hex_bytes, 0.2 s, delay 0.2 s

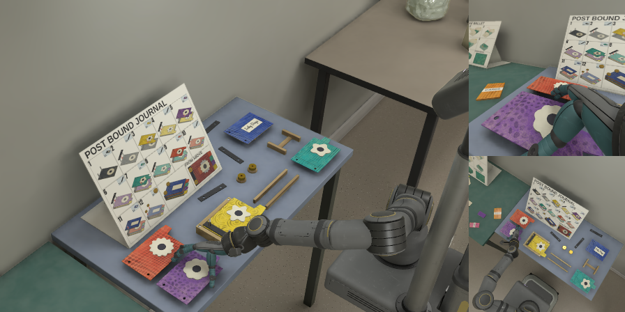R -64 1243 1004, -44 75 -49, -80 -8 60, 81, tips 13 -22 96, 17 101 97, 4 102 98. Base. Camera 1264, 2 64 76, 100 -4 0

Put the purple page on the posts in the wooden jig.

8008008008008008000008018428288017BE8287FF7C0827800800800
